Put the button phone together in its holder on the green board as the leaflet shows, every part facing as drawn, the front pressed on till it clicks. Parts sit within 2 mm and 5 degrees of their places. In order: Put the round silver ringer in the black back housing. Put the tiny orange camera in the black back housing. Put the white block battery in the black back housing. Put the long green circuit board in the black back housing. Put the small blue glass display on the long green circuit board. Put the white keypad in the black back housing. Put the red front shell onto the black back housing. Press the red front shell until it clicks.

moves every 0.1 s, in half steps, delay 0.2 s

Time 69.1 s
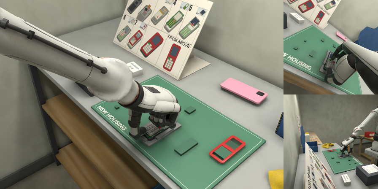C536 R506644402501600505578496563022t524536654i524596656m509563592r486559582l469559574e422519319

hold
R499500499499502499500
R499502499497502497500
R499504499497500497500
hold
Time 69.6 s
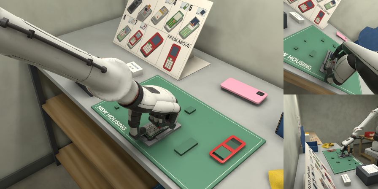C536 R506645402502600504578496562022t524536654i524596656m509563592r486559582l469559574e422519319

R500502500
hold
hold
hold
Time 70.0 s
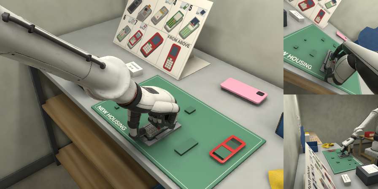C536 R506645402503600503578496562022t524536654i524596656m509563592r486559582l469559574e422519319

Rt500502500i500498500
Rt500499500i500499500
Ri500501500
Rt500498500i500502500
Rt500498500i500503500m500500501r500500501l500500501
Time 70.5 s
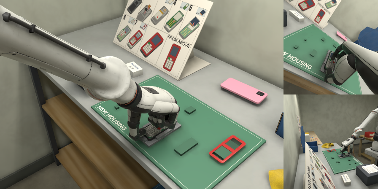C536 R506645402503600503578496562023t524536655i524596656m509563592r486559582l469559574e422519319

Rm500499507r500497504l501497504
Rm500499510r500496505l500498504
Rm500499510r500499508l501496505
R499494499l501498504
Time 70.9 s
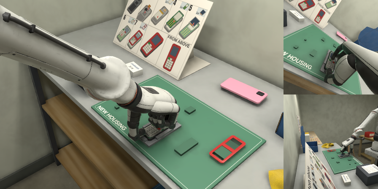C536 R506645402503600503578496562025t524534655i524599656m509562598r486557585l469556577e422519319

R499486499r500501505l501499503
R501482499500504500500t499499500i499502500m500500501l501500502
R507484496499514501500m500500502r499500502l500500502
R513486496499522501500t500499500r499500502l500500502
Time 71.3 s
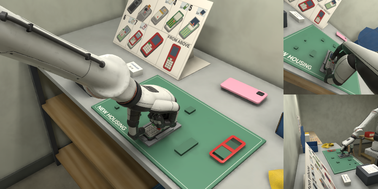C536 R506643402503600503579496561026t524534655i524599656m509562604r486557592l470555581e421519318

R525488491500530500500
R538488487500538500500r500500501l500501502
R554490483500546500500
R564492481499550499500
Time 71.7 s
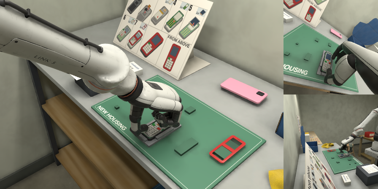C536 R511641401502600502590497543027t523533655i523601656m509562605r486557594l469555584e422519320

R568494480499550499500
R573496477499554499500l501500500
R578498476497556500500
R579500474497556500500
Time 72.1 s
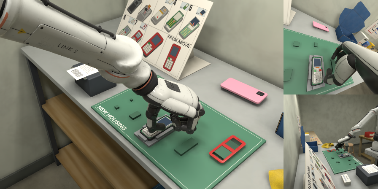C536 R526640396502600501600497505027t524533655i523601656m509562605r486557594l469555585e429521327

R581504476499556499500
R575506476499554499500
R571508477497554500500
R565510480499550501500
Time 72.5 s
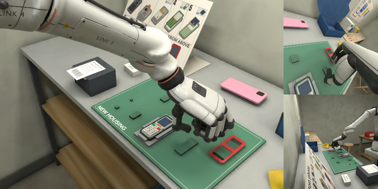C536 R543640391502600500593498464028t524533655i523601656m509562605r486557594l470555584e442527337

R557514483500548500500
R547516484499544499500
R531518489499536499500
R521520493500530500500
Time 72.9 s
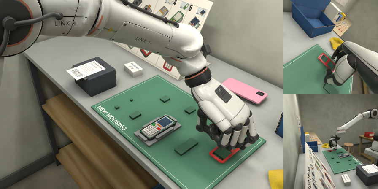C536 R556643387501600499574499433028t524533655i523601656m509562605r486557594l470555584e454536346

R510512496500518500500
hold
hold
hold
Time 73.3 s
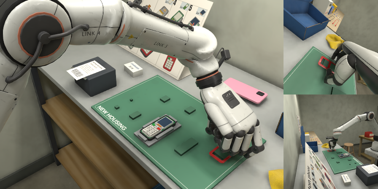C536 R559646386501600499564499423028t524533655i523601656m509562605r486557594l470555584e459540349

R500506500
R500510500
R500510500
R499508499
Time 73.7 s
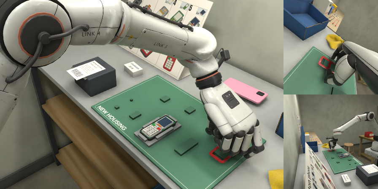C536 R559647386501600499564498423028t524533655i523601656m509562605r486557594l470555584e460541349

R499506499
R499504499
hold
hold
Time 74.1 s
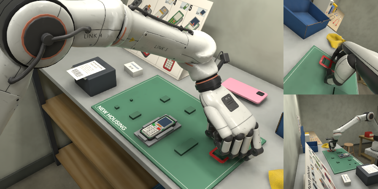C536 R559649386501600499564498423028t524533655i523601656m509562605r486557594l470555584e460541350

Rt500505500i500497500
Rt501507500i501495500
hold
Rt500499500i500499500
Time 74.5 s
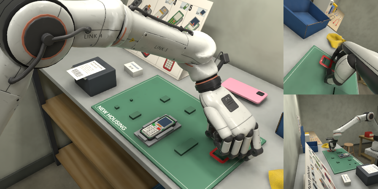C536 R559649386501600499564499423023t524536655i524598656m509562605r486557594l470555584e460541350

Rt500501499i500498499m500500499r500500499l500500499
Rt500503498i500497498m500500495r500500496l500500496
R499498499t500504499l501501496
R499494499t500504499i500497499m500500495r500500496l501501496
R499488499m500500496r500500496l501501496
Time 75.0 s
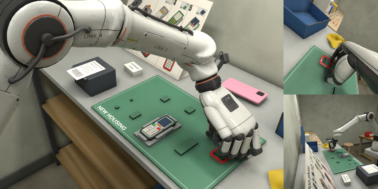C536 R559649386501600499564498423022t524536654i524597656m509562601r486557591l470556581e460541350

R499482499m500500496r500501496
R499478499m500500496r500501496l500501497
R499476499m500500496r500501496l500501497
R499474499
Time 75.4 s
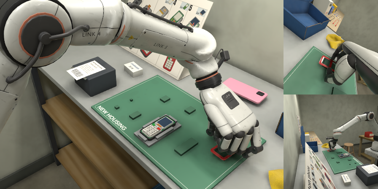C536 R559646386501600499564498423022t524536654i524597656m509562596r486557586l470557577e459540349

R499482499m500501497r500501497l500501498
hold
Rm500501498r499502498
hold
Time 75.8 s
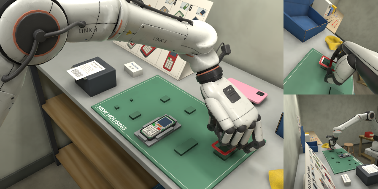C536 R559642386501600499564498423023t524536654i524597656m509563592r486558582l469559574e458539348

R497498500
R486492506501500499500
R469484511501500496500
R446482520501500496500
R425486530504500496500
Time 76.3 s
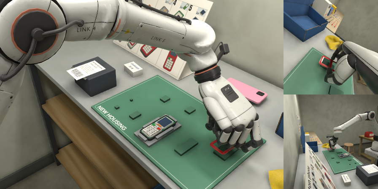C536 R556641388503600500564498423023t524536654i524597656m509563591r485560581l469559574e456538348

R410492537504500496500
R398494540504500496500
R395500540504500496500
R397504541504500496500
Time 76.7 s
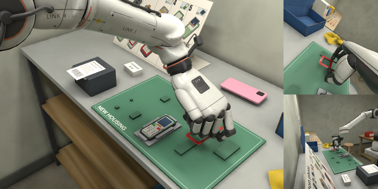C536 R538639396507600503564497423023t524536654i524597656m509563591r485560581l469559574e445532346

R407508537503500497500
R417510533504498499500
R441516523504498499500
R460518514504500499500
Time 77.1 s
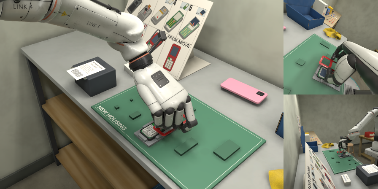C536 R516641405512599506564497423023t524536654i524597656m509563591r485560581l469559574e436528346

R482516507
R493508501
hold
R500500497
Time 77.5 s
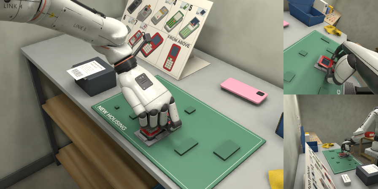C536 R512644407513599507564497423023t524536654i524597656m509563591r485560581l469559574e434529347

hold
hold
R500500497499500501500
R500502497
R499506499
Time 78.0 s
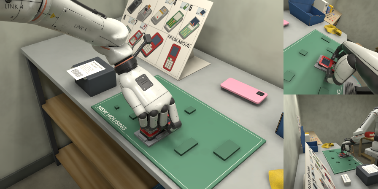C536 R512644407512599507564497423023t524536654i524597656m509563591r485560581l469559574e435529348

R499506499
R499504499
hold
hold
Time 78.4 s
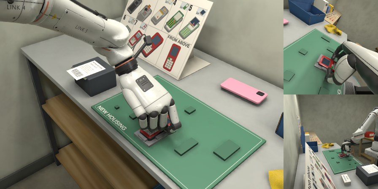C536 R512645407512599506564497423023t524536654i524597656m509563591r485560581l469559574e435529348

Rt500502500i500498500
Rt500500501i500499500
Rt500499500i500501500
Rt500498500i500502500
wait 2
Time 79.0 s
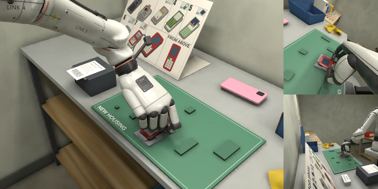C536 R512645407512599506564497423024t524535655i524598656m509563591r485560581l469559574e435529348

R500494497t500499500m500499504r500499502l500499502
R500484497m500499508l501498505
R499474499497500503500m500500509r500498509l500499505
R497464497496500510500m500500508l500500505
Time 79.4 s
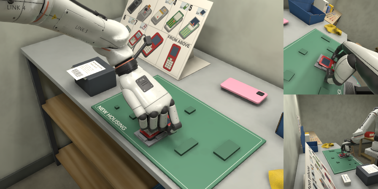C536 R512644407512599506564497423026t524534655i524599656m509562595r486559583l469557576e435529348

R497464497493502516500m500500506r500499506l500500504
R496472496490500516500r500500503
R496484496493500513500m500500502r500500503l501500502
R497492497l501500502
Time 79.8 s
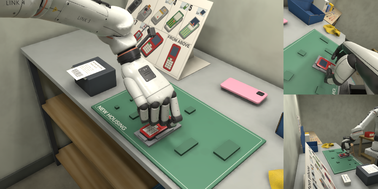C536 R511638406503600501564499423026t524534655i524599656m509562604r486557591l469557582e436529348

Rl501499501
Rl501499501
hold
Rt505503502i499505503m499500502
Rt536521503i499530510m499499522r500499507l500500502
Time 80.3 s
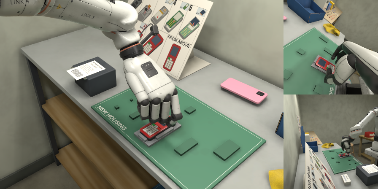C536 R511637406500600500564500423026t524534655i524599656m509562605r486557593l470556584e436529348

Rt563549492i502568504m496540565r498513549l500498519
Rt564573472i506582489m496615563r492572576l489529557
Rt531583454i514569473m498644520r490634545l476589554
Rt499568454i513536477m501608480r492626501l469615515
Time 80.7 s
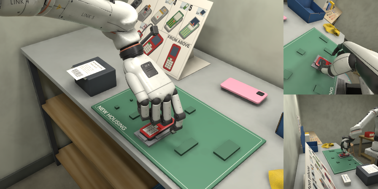C536 R511637406500600500564500423035t587578650i525665663m505602673r483571646l470556609e436529348

Rt484540473i509515487m502544475l481586481
Rt492513489i501499502m501508493r500518487l495534479
Rt496491509i491468527m499469519r501491506l501505495
Rt491469519i485422542m499401520r503435524l504470519
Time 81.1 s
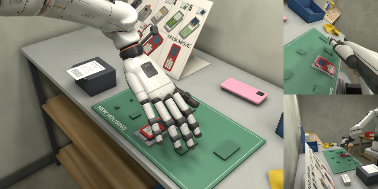C536 R511637406500600500564500423038t586644605i537700643m506708654r476696648l441671625e436529348

Rt474451519i490386532m502363473r508377494l517412515
Rt457439503i497400510m504393435r509380441l524391473
Rt457447491m504453436r506431430l520421446
Ri500481496l512473448
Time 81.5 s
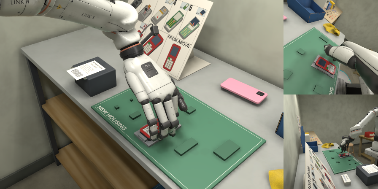C536 R510637406499600500564500423000t560597625i524590682m507570637r483573643l456582639e436529348

Rt487489494i500496499m500499491r501498489l505497481
Rt494498496i500497499r500500492l502500492
R500502497t498498498l500500496
R500508497t498498498
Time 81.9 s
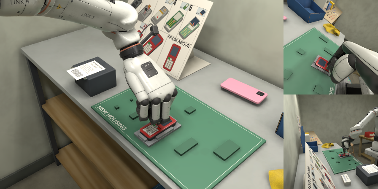C536 R511637406500600500564500423000t532565616i524570677m509562606r486556598l468554589e436529348

R499512499
R499510499
R500508500
R500508500
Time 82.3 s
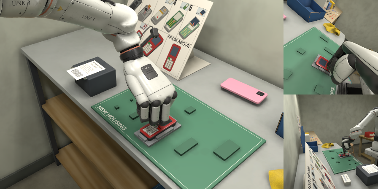C536 R510639406500600500564500423000t530562614i525567677m509562606r485557594l468555585e437530349

R500510500i500502501
R500514500
R500516500
R499518501
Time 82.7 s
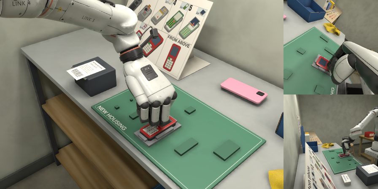C536 R511639406500600500564500423000t530562614i525567676m509562606r485557594l468555585e437530349

hold
R499518501
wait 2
R500508500
R500494500
R499472501
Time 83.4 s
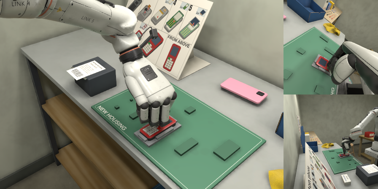C536 R511639406501600500564500423000t530562614i525567677m509562606r485557594l468555585e436530349

R496448504
R484430513
R476422524
R469422534i500499500
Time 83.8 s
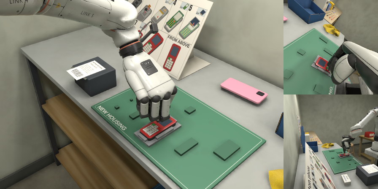C536 R510632407500600500564500423000t530563614i525569677m509562606r485557594l468555585e435528347

R465430538
R469444534
R475462526
R486480514
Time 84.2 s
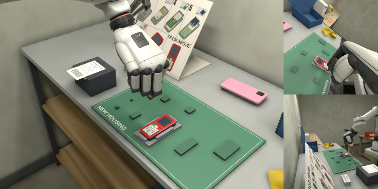C536 R503615416501600500564500423000t530562614i525566676m509562606r485557594l468555585e432528347

hold
hold
hold
hold
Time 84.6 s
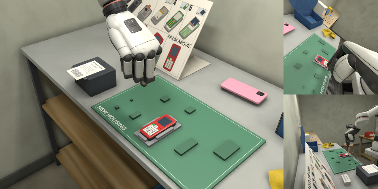C536 R501613418500600500564500423000t530562614i525566676m509562606r485557594l468555585e432528348

hold
hold
hold
hold
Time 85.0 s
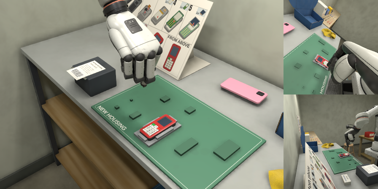C536 R501613418500600500564500423000t530562614i525566676m509562606r485557594l468555585e432528348

hold
hold
hold
hold
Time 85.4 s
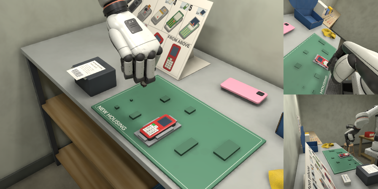C536 R501613418500600500564500423000t530562614i525566676m509562606r485557594l468555585e432528348

done
